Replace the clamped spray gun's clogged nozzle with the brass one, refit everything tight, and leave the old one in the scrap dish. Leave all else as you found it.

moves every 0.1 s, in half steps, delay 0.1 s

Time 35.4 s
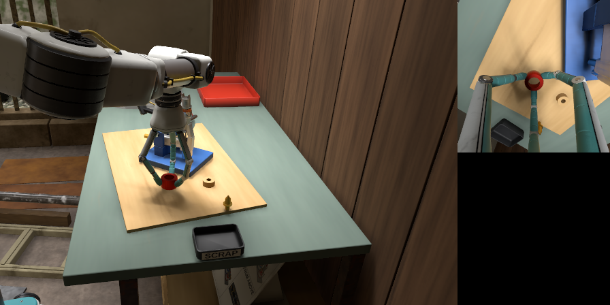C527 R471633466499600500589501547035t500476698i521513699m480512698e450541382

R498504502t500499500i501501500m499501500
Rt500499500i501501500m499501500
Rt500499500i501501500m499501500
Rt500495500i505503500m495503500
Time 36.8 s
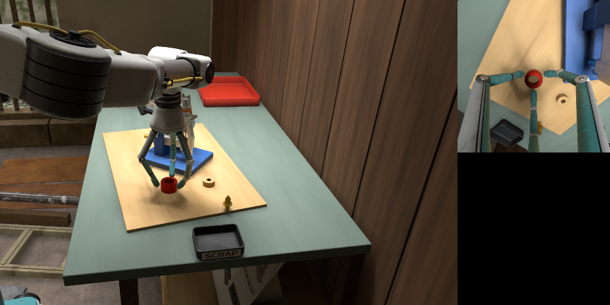C527 R471631466500600500589500546049t500470700i527516700m474515700e450540381

R500356512t500508498i490494497m510495497
R501350520t500501500i498499500m501500500
R503348531e512426526
R506352546
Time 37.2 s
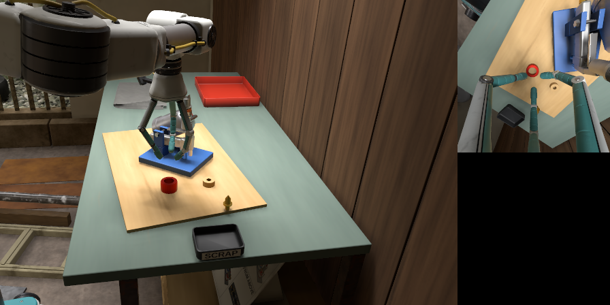C527 R472611467500600500589500546032t500477698i519511698m481511698e452531381

R510358561
R515370580
R518386596
R521418611
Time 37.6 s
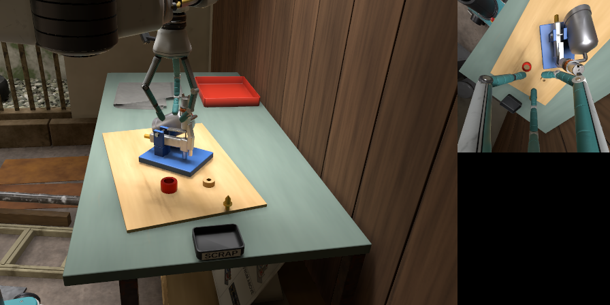C527 R474589475500600500589500547040t500474700i523513699m477513699e454519389

R522450617
R518484596
R513508567
R506514536
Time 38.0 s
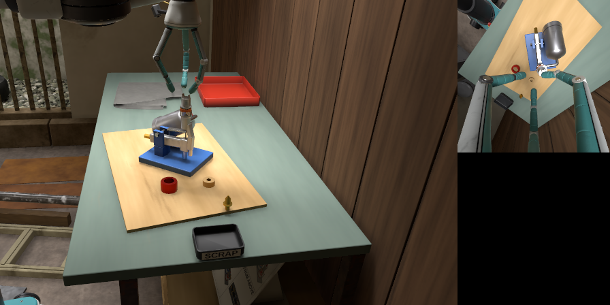C527 R477579492499600500589501546040t500474700i523513699m477513699e453514407

hold
hold
hold
hold
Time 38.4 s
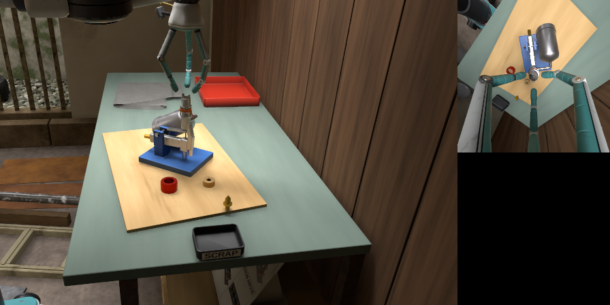C527 R479581496500600500589501547040t500474700i523513699m477513699e453515411

R498506502
R498514502t500502500i498499500m502499500
R498530502t500504499i495497499m505497499
R498540502t500502500i498499500m502499500
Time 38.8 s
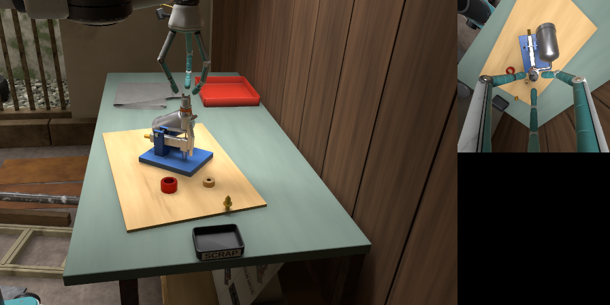C527 R479582496500600500589500547038t500475699i522513699m478513699e453515411

R496540501t500503499i496498499m504498499
R496532501t500499501i501501501m499500501
R496520501
hold
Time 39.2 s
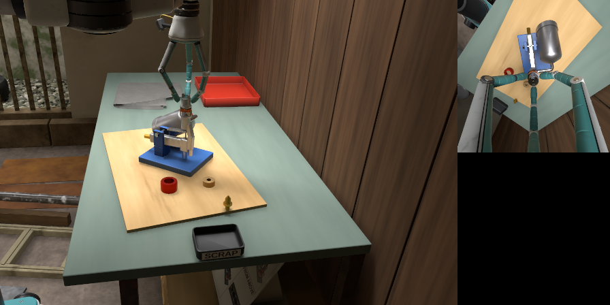C527 R479588496500600500589500547033t500477699i519511699m481511699e453518411

hold
Rt500504500i497498500m503498500
Rt500506500i495497500m505497500
Rt500506500m505497500
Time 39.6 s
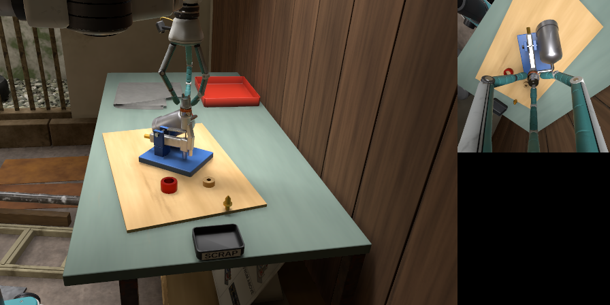C527 R479589496500600500589500547031t500478700i519511700m481511700e453519411

Rt500502500i499499500m501499500
Rt500506498i493496498m507496498
Rt500510497i488493496m512493496
Rt500507498i492495497m509495497
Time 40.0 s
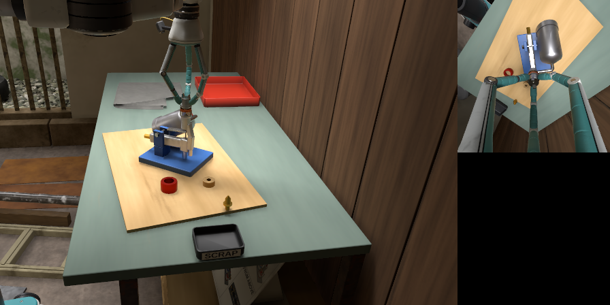C527 R479589496500600500589500547021t500483699i514508699m485508700e453519411

Rt500507498i492495497m509495497
Rt500507498i491495497m510494497
hold
hold
R498486502
